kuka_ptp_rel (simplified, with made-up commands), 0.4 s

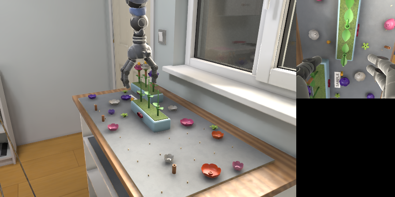R joints 103 19 -115 104 -65 6 -4, 723 -1 166, 2 3 -100, -100 4 -1, 117, tips 0 -73 177, 15 66 178, -15 67 178. Torso joints 801. Base. Camera 261 -943 469, 44 83 -35, 88 -47 0

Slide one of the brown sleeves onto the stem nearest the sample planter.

PTP_REL {A1 2.38, A2 -0.26, A3 1.86, A4 2.33, A5 -1.98, A6 1.97, A7 2.63}
GRIP(88.2)
SET_thumb({thumb_x 0.0, thumb_y 10.9, thumb_z 0.0})
SET_index({index_x 0.0, index_y -14.7, index_z -0.3})
SET_middle({middle_x 0.0, middle_y -15.1, middle_z -0.3})
SET_torso({t1 -0.9})
